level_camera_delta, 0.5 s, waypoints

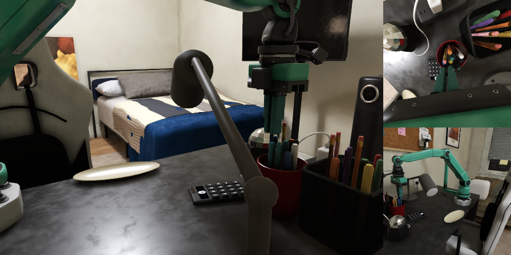R 156 131 496, 0 100 0, 42 0 -91, 6. Camera 300, 0 25 97, 100 2 0

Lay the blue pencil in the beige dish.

R494340508500500500501
